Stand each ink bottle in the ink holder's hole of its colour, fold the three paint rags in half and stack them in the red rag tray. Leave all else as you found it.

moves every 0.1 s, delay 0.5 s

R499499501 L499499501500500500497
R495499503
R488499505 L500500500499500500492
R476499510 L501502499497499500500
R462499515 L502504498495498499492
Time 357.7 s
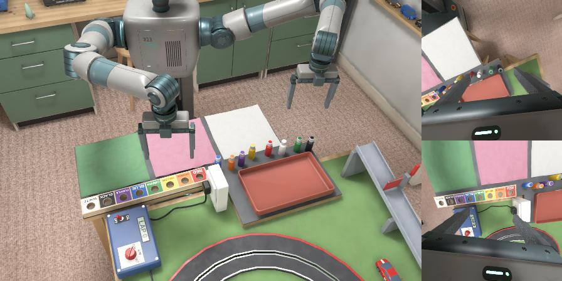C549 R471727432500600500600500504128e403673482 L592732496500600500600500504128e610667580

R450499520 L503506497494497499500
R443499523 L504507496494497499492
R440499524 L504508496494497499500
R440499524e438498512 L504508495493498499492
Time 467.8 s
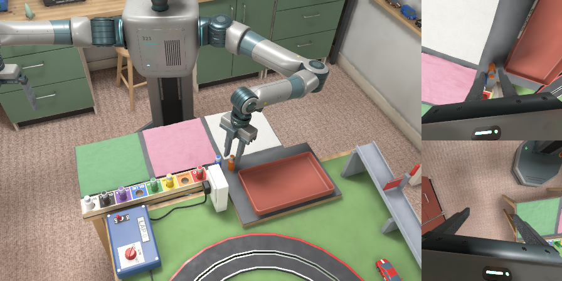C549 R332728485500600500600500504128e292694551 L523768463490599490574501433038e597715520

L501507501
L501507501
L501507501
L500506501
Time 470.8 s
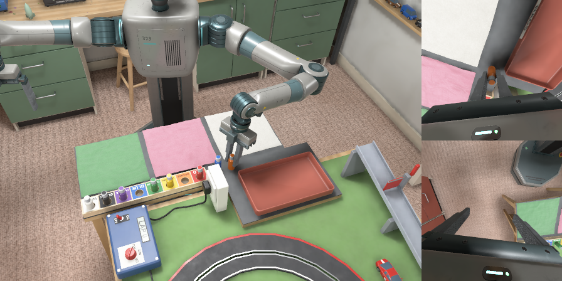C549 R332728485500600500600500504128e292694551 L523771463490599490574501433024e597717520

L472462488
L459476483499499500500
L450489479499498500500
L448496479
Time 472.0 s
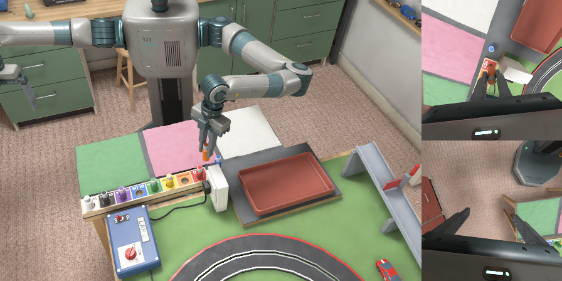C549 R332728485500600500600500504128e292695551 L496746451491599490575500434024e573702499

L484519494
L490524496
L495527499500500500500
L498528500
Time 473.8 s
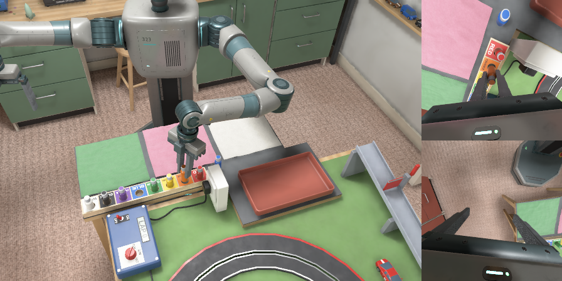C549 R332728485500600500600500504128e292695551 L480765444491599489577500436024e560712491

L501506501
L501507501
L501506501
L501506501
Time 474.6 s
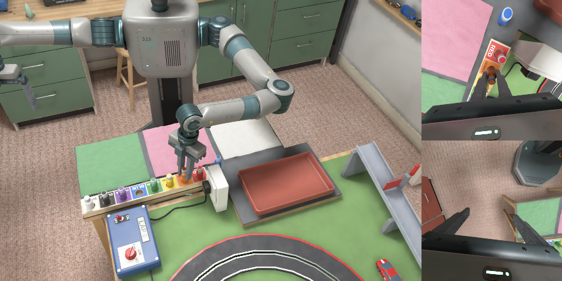C549 R332728485500600500600500504128e292695551 L481770444491599489577500436024e561714491

hold
L501499501
hold
hold
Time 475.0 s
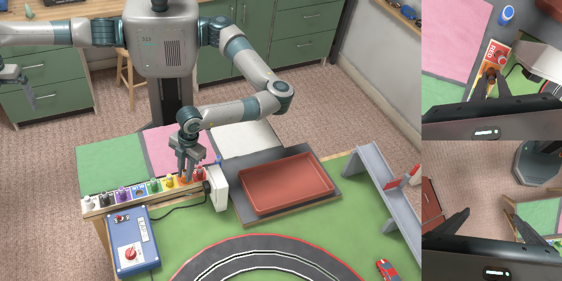C549 R332728485500600500600500504128e292695551 L481772444491599489577500436024e561715491

hold
hold
hold
L501499501500500500511
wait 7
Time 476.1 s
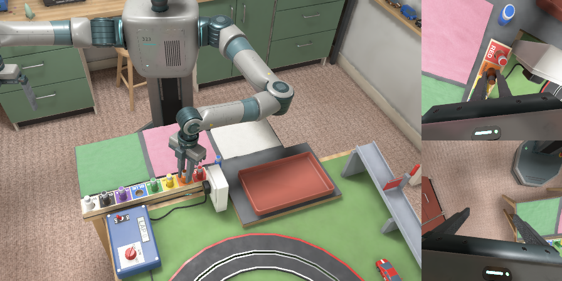C549 R332728485500600500600500504128e292695551 L481773444491599489577500436024e561716491

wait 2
L501489501
L501478501
L500461501
L502450503
L511447507
L523453514500499500500
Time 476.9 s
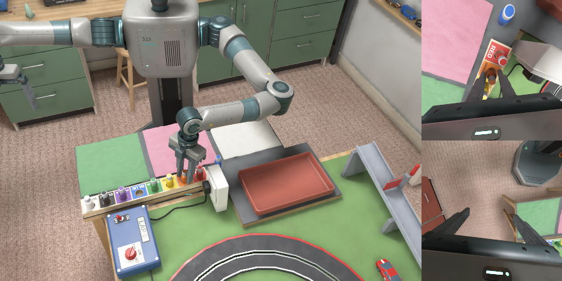C549 R332728485500600500600500504128e292695551 L481773444491599489577500436035e561716491

L535468521
L543482525
L545494526501499500500e540497525
L544498525501499500503
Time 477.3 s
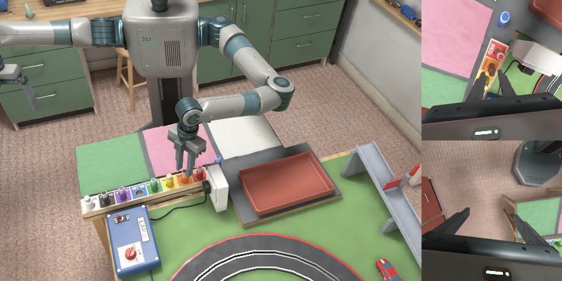C549 R331728485500600500600500504128e292695551 L481758444491599489577500436035e561708491

L541500524501498500500
L538502523
L533509520
L527516516
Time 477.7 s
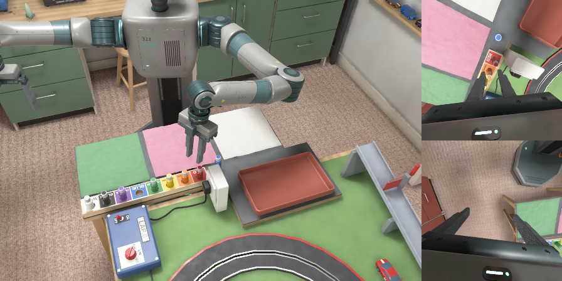C549 R332728485500600500600500504128e292695551 L493750451491599489578500437035e572705498

L519522511
L511523507
L505519504
L502513502
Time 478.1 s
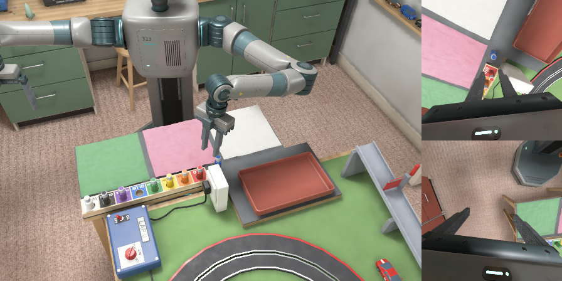C549 R332728485500600500600500504128e292695551 L506751459491599489579500439038e584705507

L501507502
hold
hold
hold
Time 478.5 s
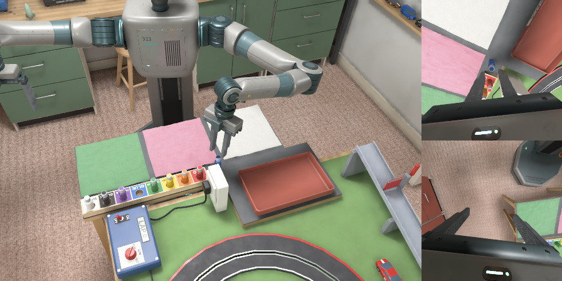C549 R332728485500600500600500504128e292695551 L510758462491599489579500439038e588710510

hold
hold
L501500500
L501502500499499500500
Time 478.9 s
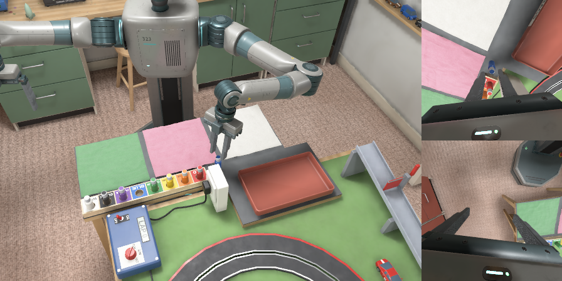C549 R332728485500600500600500504128e292694551 L511760462492599489579500439038e588711511

L501504500
L500506501
L500507501
L500507501
L501507501
L501506501
L501507501
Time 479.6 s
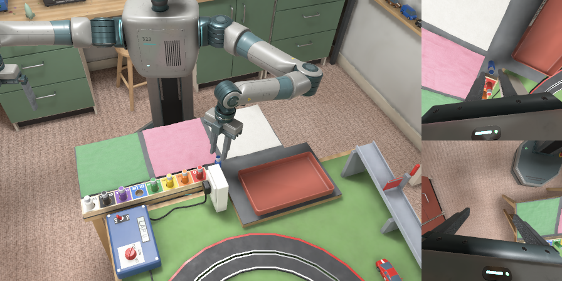C549 R332728485500600500600500504128e292695551 L511762462492599489579500439038e589711511

L501507501
L501507501
L501507501
L500507501
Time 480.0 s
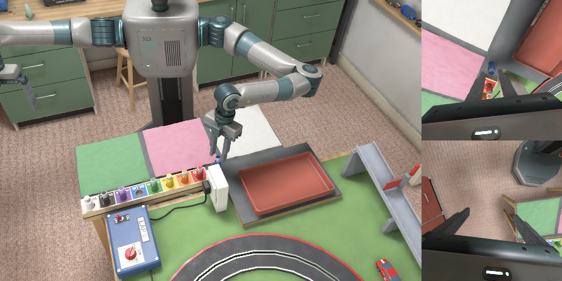C549 R332728485500600500600500504128e292695551 L511764462492599489579500439038e589713511

L500507501
L500506501
L501506501
L501506501
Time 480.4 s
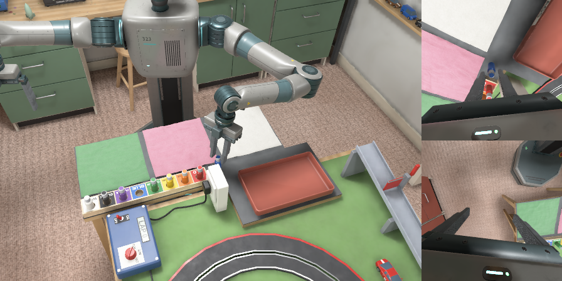C549 R332728485500600500600500504128e292695551 L511767462492599488579500439038e589714511

L501507501
L500507501
L500507501
L500507501
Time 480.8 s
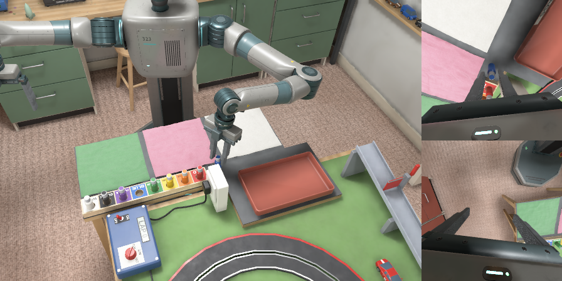C549 R332728485500600500600500504128e292695551 L511769462492599489579500439038e589715511

L501507501
L501507501
L501505501
L501503501
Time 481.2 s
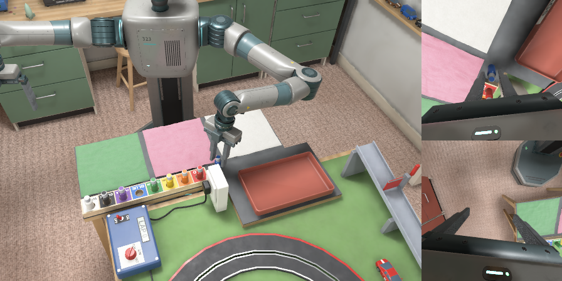C549 R332728485500600500600500504128e292695551 L511772462492599489579500439038e589717512

hold
hold
hold
L500499501500500500496
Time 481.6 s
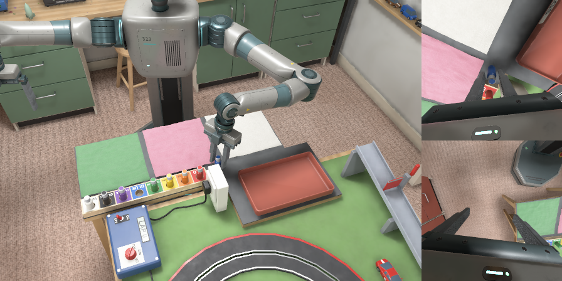C549 R332728485500600500600500504128e292695551 L511774462492599489579500439038e589718512

hold
L500499501500500500496
hold
L501499501500500500496
hold
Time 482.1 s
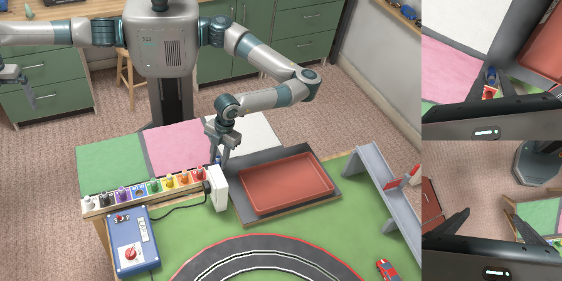C549 R332728485500600500600500504128e292695551 L511774462492599488579500439035e589718512

L501499501500500500496
hold
L501500501500500501496
hold
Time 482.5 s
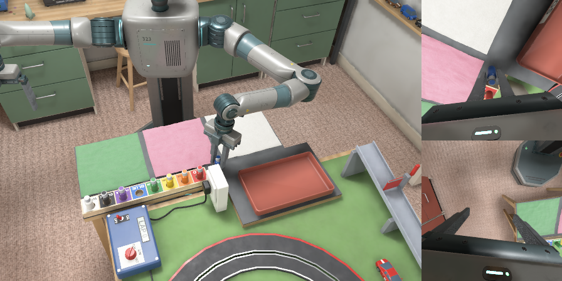C549 R332728485500600500600500504128e292695551 L511774462492599489579500439027e589718512

hold
L500500501500500500500
hold
hold
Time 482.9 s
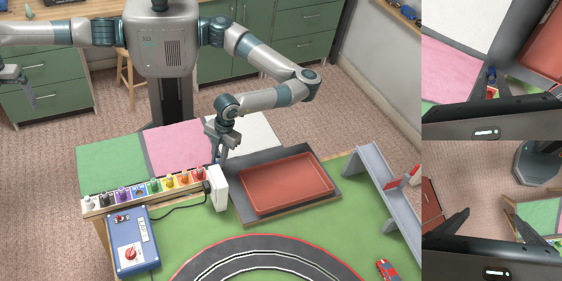C549 R332728485500600500600500504128e292694551 L511774462492599489579500439024e589718512

L500492500
L500484500
L501471500
L501462501e497478496
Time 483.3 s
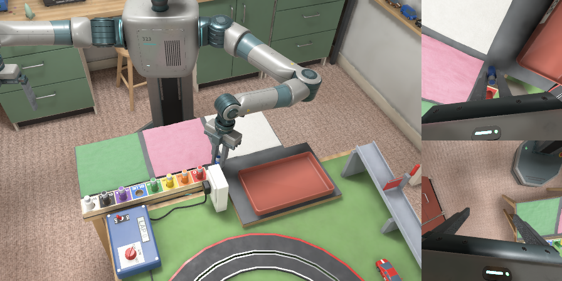C549 R332728485500600500600500504128e292694551 L511774462491599489579500439024e589718512

L501454501
L499450500
L491448496
L479452492
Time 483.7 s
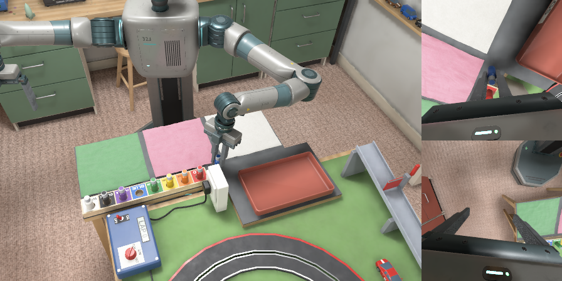C549 R332728485500600500600500504128e292695551 L511771461491599489579500439024e589717512

L464465485500501500500
L452481480
L444492476
L441498475499501500500e446493465
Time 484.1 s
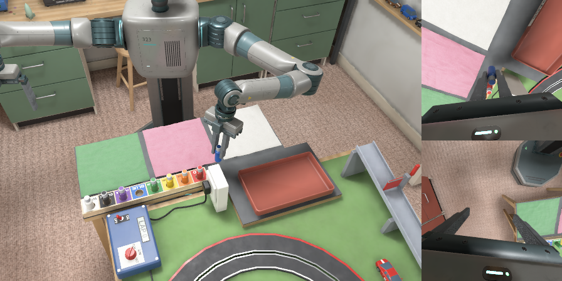C549 R332728485500600500600500504128e292695551 L510755461491599489580500439024e588708510

L440499474499501500500e445494468
L441499474e444495471
L441499475e443497474
L442499475499501500500e442497477
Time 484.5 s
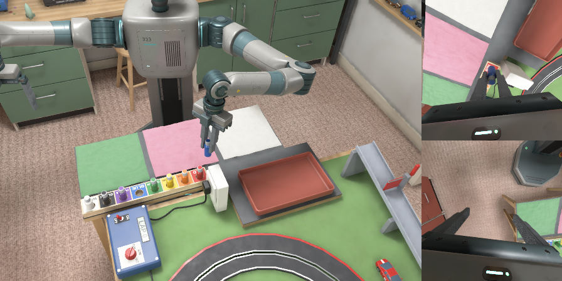C549 R332728485500600500600500504128e292695551 L496746455491599490579500439024e575703500

L445499476e444496481
L449499478e445495484
L454499480499501501500
L459499482
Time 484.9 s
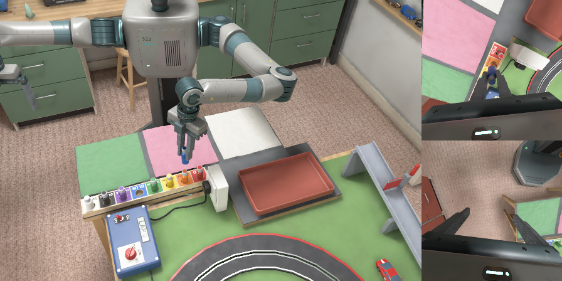C549 R332728485500600500600500504128e292694551 L477746446492599490578500438024e556701489

L463499484
L466501486
L469505487
L473510489499501500500
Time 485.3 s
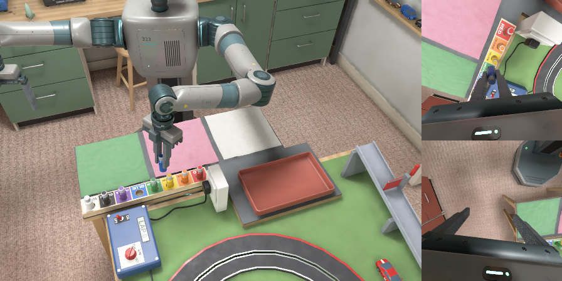C549 R332728485500600500600500504128e292695551 L459746438492599490578500437024e538699483

L479517492
L486523495
L493527497
L497529499
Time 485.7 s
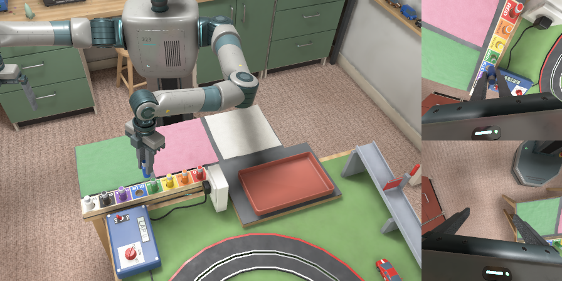C549 R332728485500600500600500504128e292695551 L447747433491599490577500437024e525699481

L500529500e500516499
L501527502
L501522502
L501516502
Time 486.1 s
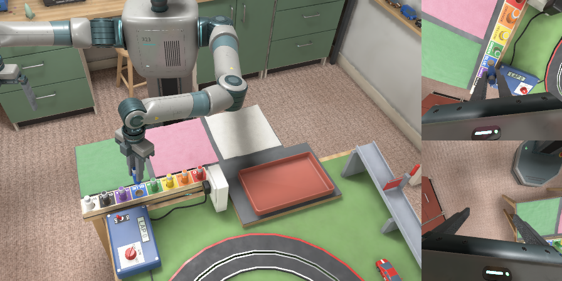C549 R332728485500600500600500504128e292695551 L441754430492599489577500436024e519703480

hold
hold
hold
L501499501
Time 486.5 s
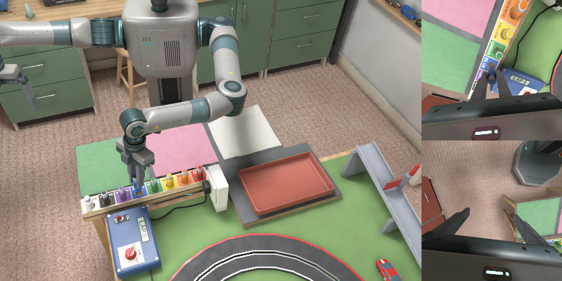C549 R332728485500600500600500504128e292694551 L441763430491599489577500436024e520708480

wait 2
L501500501
L500503501
L500505502500499500500
L500506502
L501506502
L501506501
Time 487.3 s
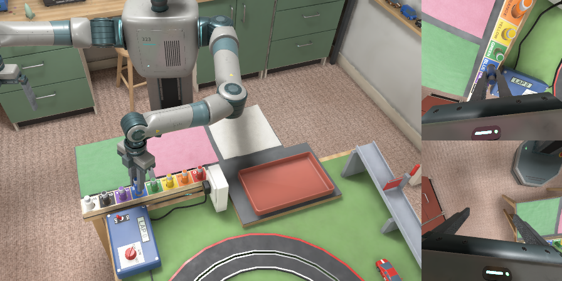C549 R332728485500600500600500504128e292694551 L441766430491599489577500436024e520709480

L501506501
L501506501
L501506501
L501506501
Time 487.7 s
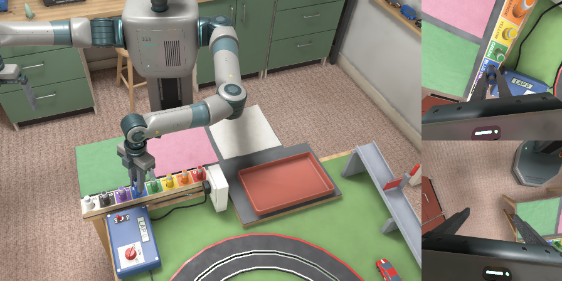C549 R332728485500600500600500504128e292694551 L441767430491599489577500437024e520710480

L501506501
L501506501
L501506501
L501504501
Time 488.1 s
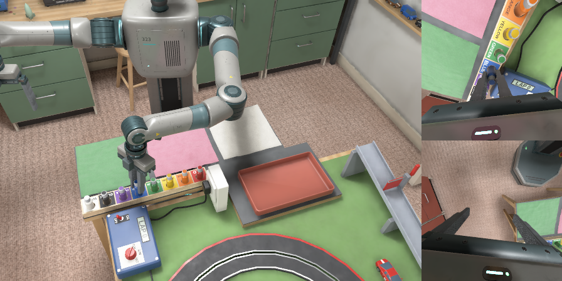C549 R332728485500600500600500504128e292694551 L441770430491599489577500437024e520712480

L501502501
hold
L501499501
hold
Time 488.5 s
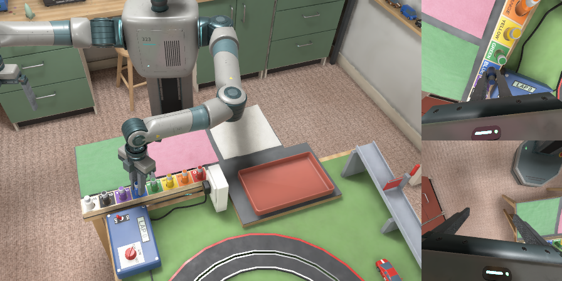C549 R332728485500600500600500504128e292694551 L441772430492599489577500437024e520713480

hold
hold
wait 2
L501499501500500500511
hold
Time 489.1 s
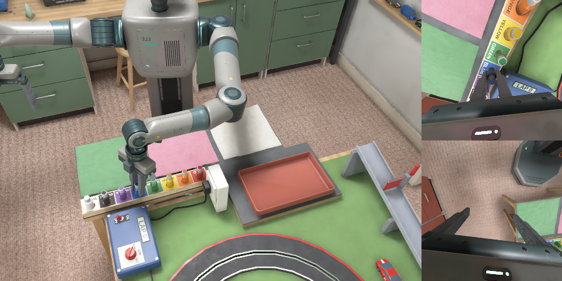C549 R332728485500600500600500504128e292694551 L441773430491599489577500437024e520713480

hold
hold
hold
hold
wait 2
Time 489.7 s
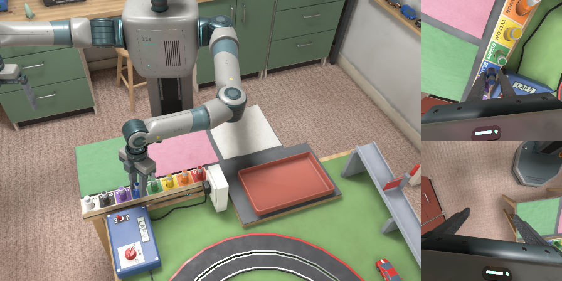C549 R332728485500600500600500504128e292694551 L441773430492599489577500437035e520713480

R508500502500502500500 L500492501
R517501502500505500493 L500483501
R533504503500509500500 L500471501
R546506504500513500488 L502463501
R557508505500517500500 L503456502
R562509506500519500494e513483474 L506453505500501500500
R564510506500519500500 L515458512501504500500
R565509507500519499495 L527465520501507499503
R566509507500519499500 L538478528501510499500e540491505
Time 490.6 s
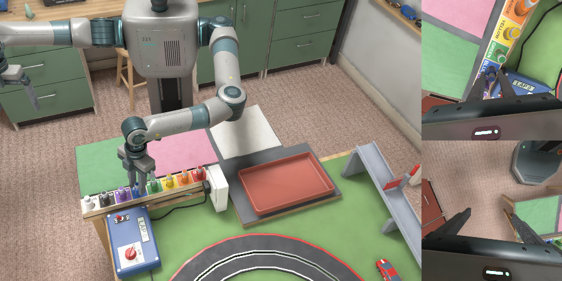C549 R338729485500600500600500498116e293693548 L441767430491599489577500437035e520710480

R566509507500519499495 L545490533501511498500e547496507
R565510506500519499500 L547498536501512498500
R565510506500519499494 L548501537502513498500
R565510506500520499500e536478458 L548501537502513498500
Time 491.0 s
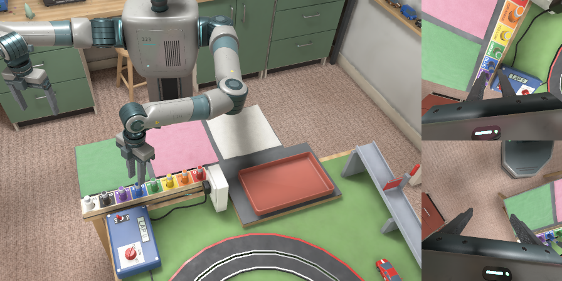C549 R357732487499600500597501477105e298687539 L443753432491599490576500435035e523702480

R565509506500519499495e541476458 L549501537502513498504
R565509506500519500500e544476458 L549502537502512498500
R565509506500519500494e548478458 L549502537502512498504
R565510506500520499500e552480459 L549502537502512498500
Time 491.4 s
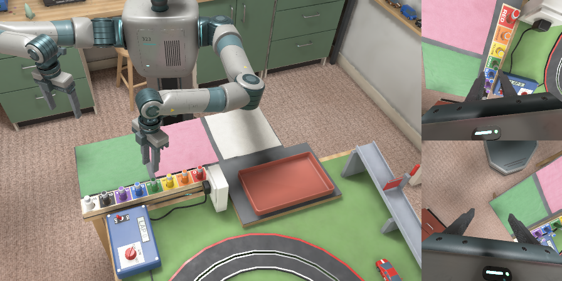C549 R378736489499600500590501457094e306681527 L457750442492599491567499426038e540702483

R564510506500520499495e555482461 L549501537502513498500
R564510506499519499500e557482464 L549501537502513498500
R564510506499519499495e560484466 L549501537502513498500
R564510506499519499500e563485469 L549502537502512498500
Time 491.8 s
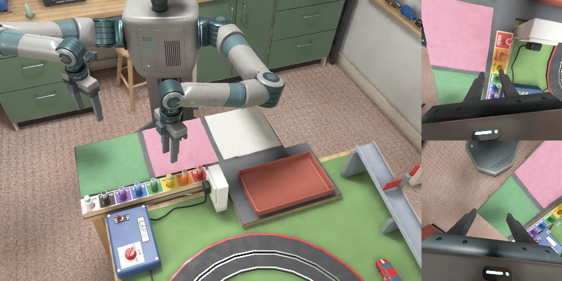C549 R399739490499600500579501438083e321672513 L472750454493600493556498417044e556703489

R564510506500519499494e565487472 L548502537501512498504
R564510506500519499500 L547501537501512498500
R564510506500519499495 L547501536501512498503
R564509506500519499500 L547501536502513498500
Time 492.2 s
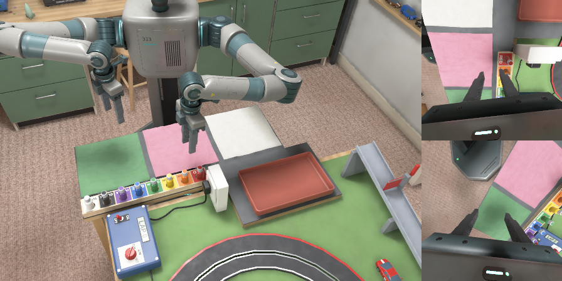C549 R420743492499600500563501422073e340666501 L488751466494600496543499410044e571705497

R564510506500519499495e568494486 L548501536502513498500
R563509506500520499500 L548501536502512498500
R562510506499519499495 L547501536501512498503
R557509506499518499500 L543501534501511498500
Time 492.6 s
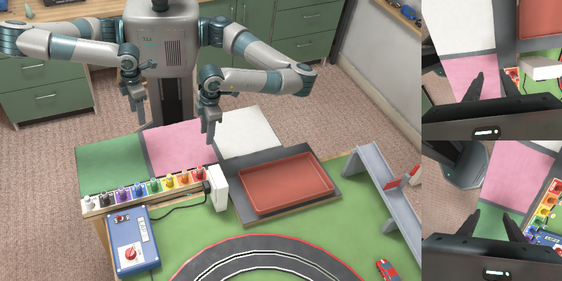C549 R439746494499600500547501412067e356662494 L502752476496600497532498405048e582706505

R551508505499515499500 L537500530501510498500
R538506504500512499500 L528500523501508498500
R526504502500508499500 L519499516501505498500
R513502501
